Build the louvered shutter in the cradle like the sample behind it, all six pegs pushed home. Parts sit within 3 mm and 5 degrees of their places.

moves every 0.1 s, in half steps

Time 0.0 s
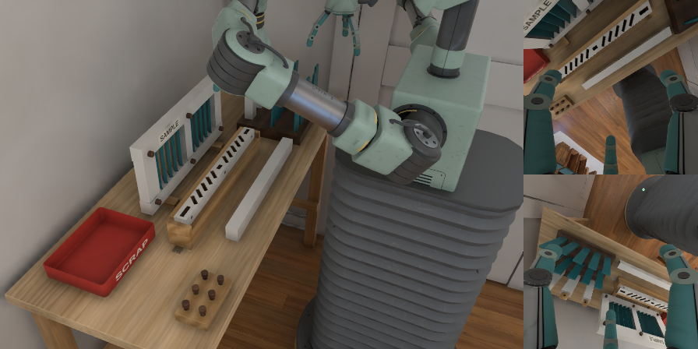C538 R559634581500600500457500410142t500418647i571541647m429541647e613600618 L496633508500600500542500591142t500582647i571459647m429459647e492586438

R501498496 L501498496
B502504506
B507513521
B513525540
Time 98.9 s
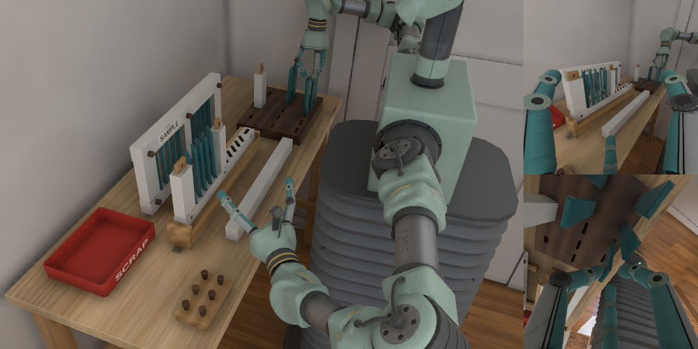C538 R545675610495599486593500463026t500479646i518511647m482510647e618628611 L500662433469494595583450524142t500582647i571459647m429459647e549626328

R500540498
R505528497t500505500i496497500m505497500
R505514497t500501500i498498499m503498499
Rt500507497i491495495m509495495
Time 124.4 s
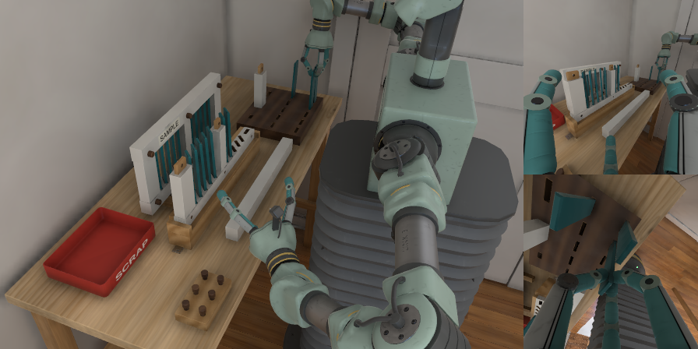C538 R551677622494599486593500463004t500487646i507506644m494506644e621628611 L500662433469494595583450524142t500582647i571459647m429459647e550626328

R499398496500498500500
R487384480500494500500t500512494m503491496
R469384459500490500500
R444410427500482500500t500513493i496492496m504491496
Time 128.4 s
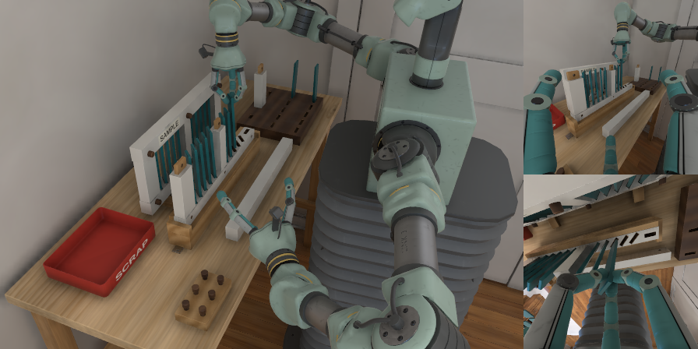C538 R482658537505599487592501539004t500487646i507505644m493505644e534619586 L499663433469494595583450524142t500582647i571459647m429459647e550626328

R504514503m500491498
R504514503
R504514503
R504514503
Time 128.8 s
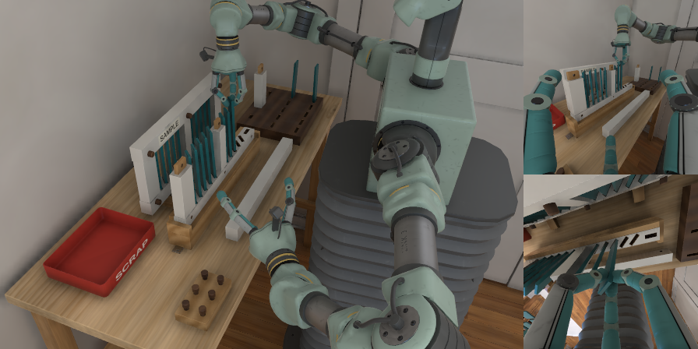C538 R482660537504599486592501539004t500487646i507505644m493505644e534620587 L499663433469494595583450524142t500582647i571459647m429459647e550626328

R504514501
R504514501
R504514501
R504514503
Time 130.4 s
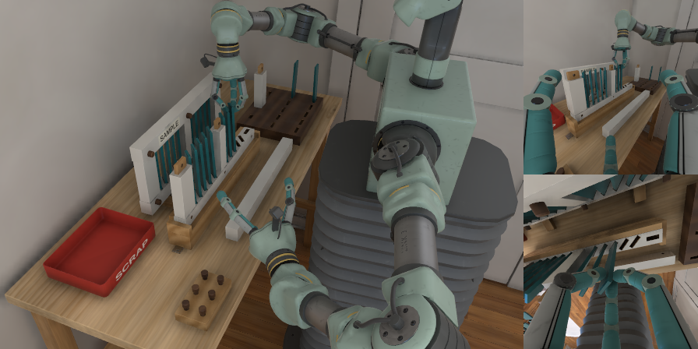C538 R482665538504599486592501539011t500483646i510507644m491507644e534623588 L499663433469494595583450524142t500582647i571459647m429459647e550626328

Rt500498500i504502501m495502501
Rt500499501i505502502m495502502
Rt500499501m495502502
R502498500i504501501
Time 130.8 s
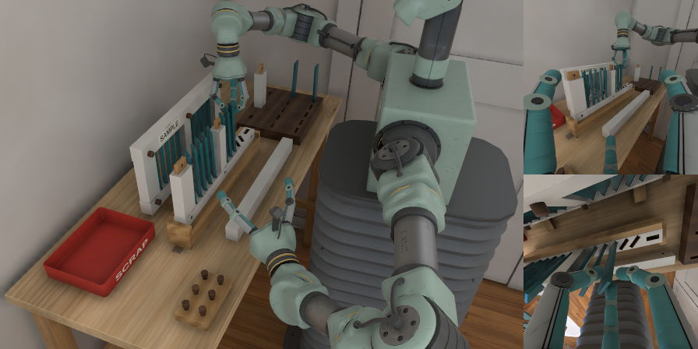C538 R482665538504599486592501539020t500481646i515509646m485509646e534623588 L499663433469494595583450524142t500582647i571459647m429459647e550626328

R500494500i502501501
R498484498
R500462500m499500500
R505442507
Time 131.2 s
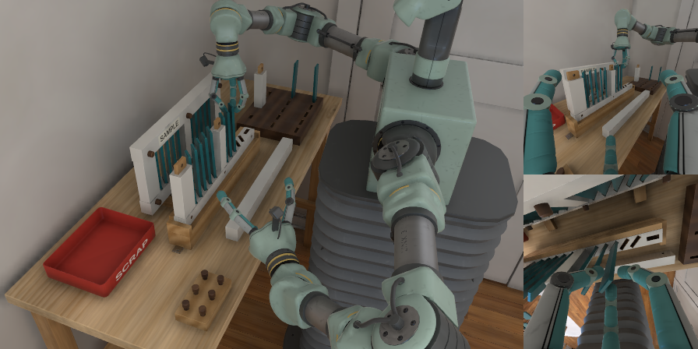C538 R482663537504599486592501539023t500480646i517510647m484510646e534622587 L499663433469494595583450524142t500582647i571459647m429459647e550626328

R523446540500508500500e525470520
R541464579500516500500t500499500i501500500m499500500e554486546
R559486613500524500500e579508568
R570500633500528500500e598510577
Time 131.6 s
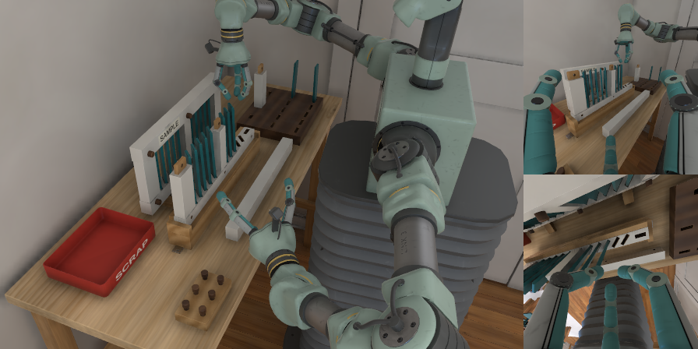C538 R486657545504599486594501533024t500480646i517510647m483510646e540619592 L499663432469494595583450523142t500582647i571459647m429459647e550626328

R573506638500528500500e608516576
R575510640500528500500
R575510638500528498500
R575510640500530498500
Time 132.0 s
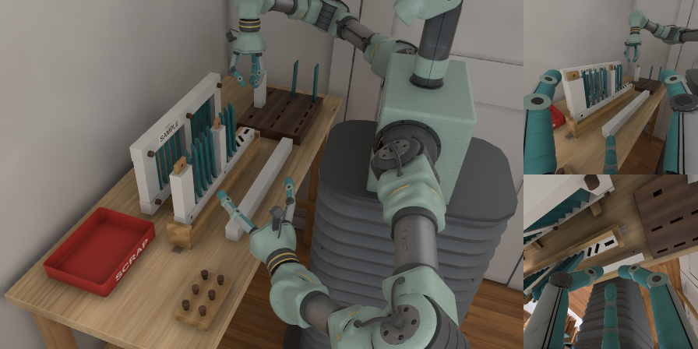C538 R495658564501599486598502521024t500480646i518510647m483510646e557621603 L500662433469494595583450524142t500582647i571459647m429459647e550626328

R575510640500530498500
R575510640500530500500t500499500m499501500
R575510640500530500500
R575510640500530500500
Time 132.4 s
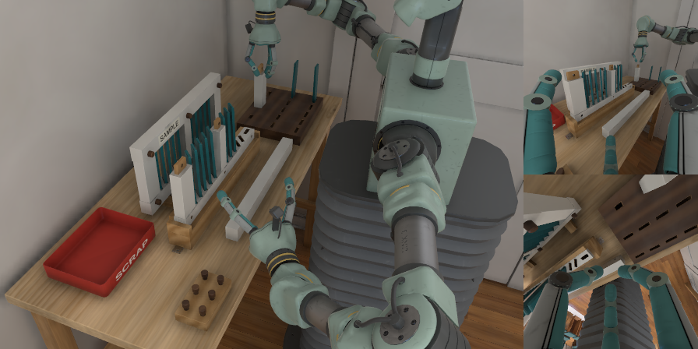C538 R506660584500599485600501506025t500479646i518510647m482510646e573622610 L500662433469494595583450524142t500582647i571459647m429459647e550626328

R575510640500530500500
R575510640500528500500i501501500
R575510640500528498500
R573510640502530498500
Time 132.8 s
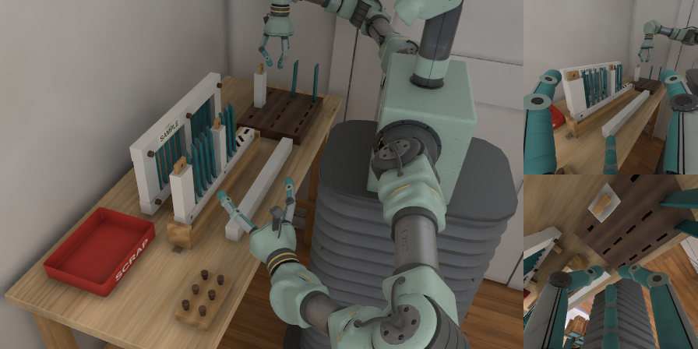C538 R516662606498599485600501490026t500479646i518510647m482511646e587623613 L500662433469494595583450524142t500582647i571459647m429459647e550626328

R573510638500530498500
R573510638502530500500t500499500m499500500
R574512636500528500500
R572516631502528500500
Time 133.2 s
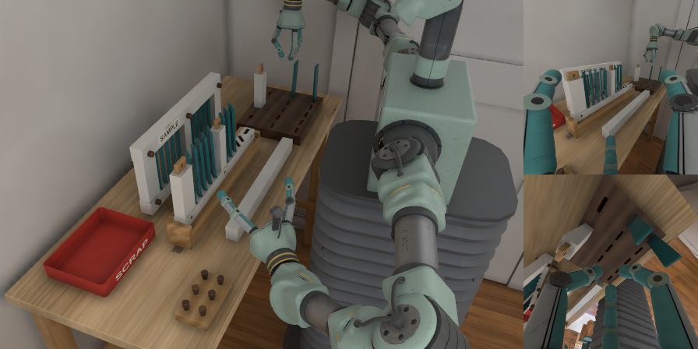C538 R527664626496599485597500475027t500478646i519511647m481511646e595623613 L500662433469494595583450524142t500582647i571459647m429459647e550626328

R558530603502522500500
R541542570502516500500
R523536538
R510522516
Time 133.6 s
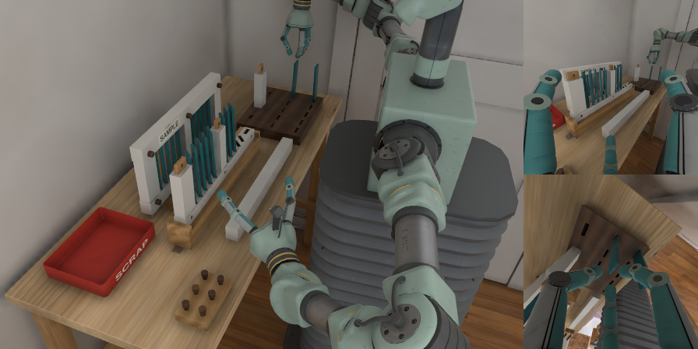C538 R535669643494599486593500464028t500478647i519511647m481511646e597625613 L500662433469494595583450524142t500582647i571459647m429459647e550626328

hold
hold
hold
R502498498
R502500498
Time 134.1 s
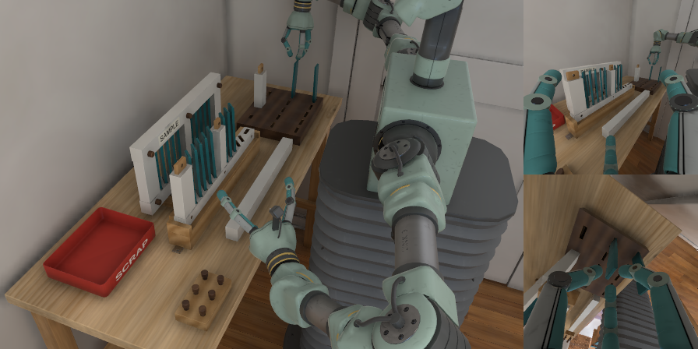C538 R536671643494599486593501463028t500478647i519511647m481511646e597625613 L500662433469494595583450524142t500582647i571459647m429459647e550626328

R505516497
R509532493500500498500
R511546492
R511550492t500504500i496498500m503498500
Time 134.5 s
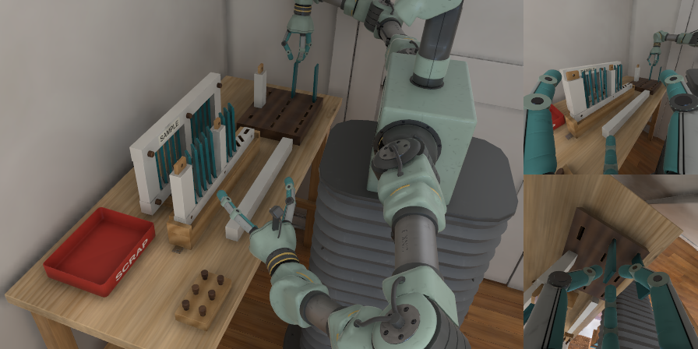C538 R536673643494599486593500463028t500478647i519511647m481511646e598626613 L500662433469494595583450524142t500582647i571459647m429459647e550626328

R503538494t500505500i496497500m504498500
R496522499t500505500i495497500m504498500
R494508501t500504500m504498500
Rt500504499i495497498m505497498
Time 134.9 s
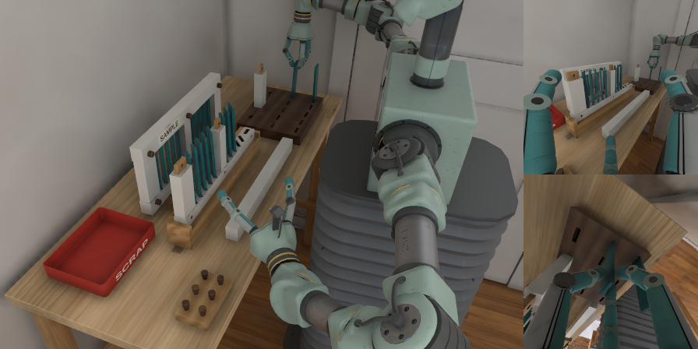C538 R537680643495599486593500463018t500483647i515508647m484509646e599628614 L500662433469494595583450524142t500582647i571459647m429459647e550626328

R498498500t500502500i499499500m502499500
Rt500504499i494497498m505497498
Rt500509496i488493494m511494495
Rt500515492i481489488m518490489
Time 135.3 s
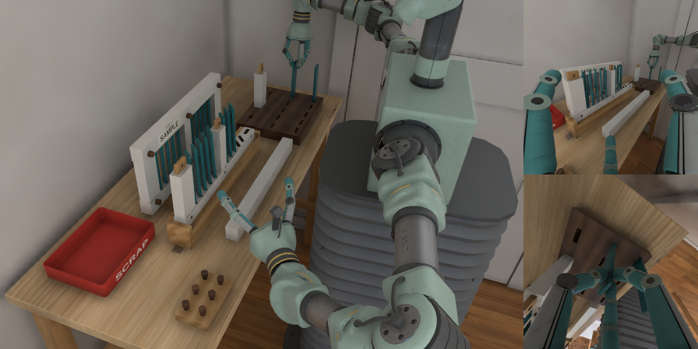C538 R536680643495599486593500463008t500487646i509506645m490506645e598628614 L500662433469494595583450524142t500582647i571459647m429459647e550626328

Rm515491490
Rt500516492i488490491m511491492
Rt500511495i495493496m505494497
R502494498i495492496
R502476498m505493496
R502454498m505492496
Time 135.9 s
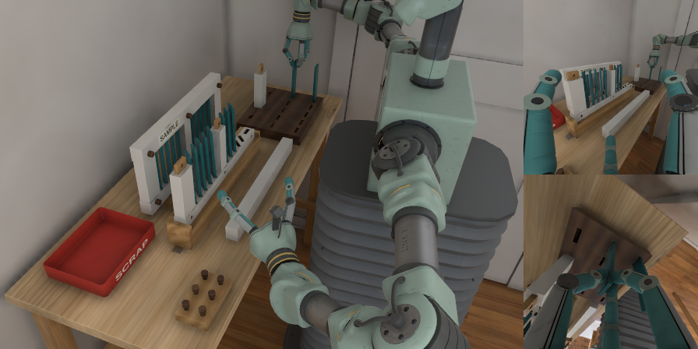C538 R536679643495599486593500463003t500487646i506505644m493505644e598628614 L500662433469494595583450524142t500582647i571459647m429459647e550626328

R500426498
R499408496i495491496m504492496
R492390483500498500500
R485384466498494500500
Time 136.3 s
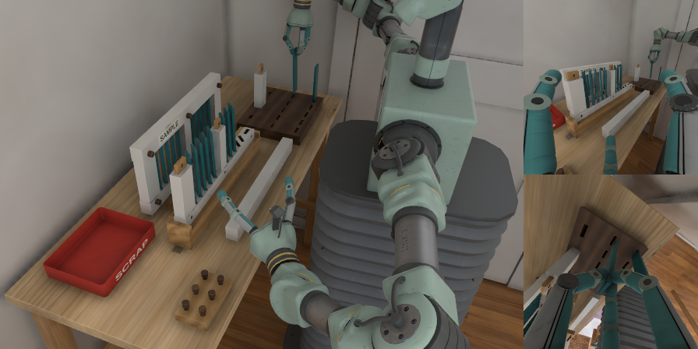C538 R535666642495599486593500464003t500487646i506505644m493505644e597624613 L500662433469494595583450524142t500582647i571459647m429459647e550626328

R469404433498486500500t500513493i496491496
R453432404500478500500
R440464380500472500500
R434484369500470500500
